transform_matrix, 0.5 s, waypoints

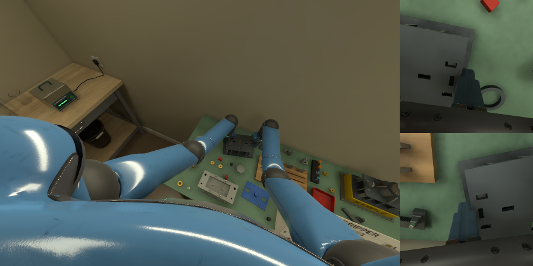R 608 -218 63, 0 3 -100, -11 99 3, 0. L 585 -21 64, 0 0 -100, -11 99 -1, 0. Base. Camera 99 18 902, 51 14 -85, 27 -96 0
right matrix: -0.994 -0.110 0.005 0.608 -0.110 0.993 0.035 -0.218 -0.009 0.034 -0.999 0.063; gripper: 0.000
left matrix: -0.994 -0.113 0.004 0.585 -0.113 0.994 -0.005 -0.021 -0.004 -0.005 -1.000 0.064; gripper: 0.000
base: 0.000 0.000 0.000

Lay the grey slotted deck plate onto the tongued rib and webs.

right matrix: -0.994 -0.113 0.005 0.607 -0.112 0.992 0.050 -0.212 -0.011 0.049 -0.999 0.063
left matrix: -0.994 -0.111 0.012 0.587 -0.111 0.994 -0.022 -0.027 -0.010 -0.023 -1.000 0.066
